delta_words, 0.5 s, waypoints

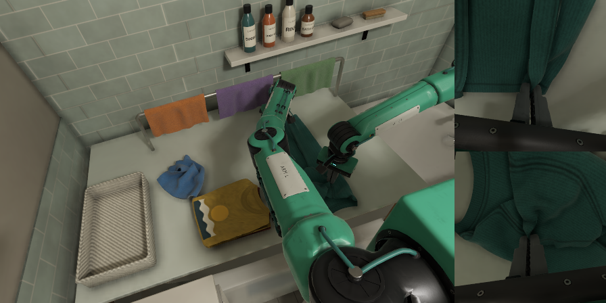R 265 780 532, 0 100 1, -78 -1 62, 2. L 78 790 846, -27 95 18, -92 -20 -32, 4. Base. Camera 820, -10 74 67, 99 13 0

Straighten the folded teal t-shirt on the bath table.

R down 1 tipaway 0 open 22 L right 0 open 18 B500500500
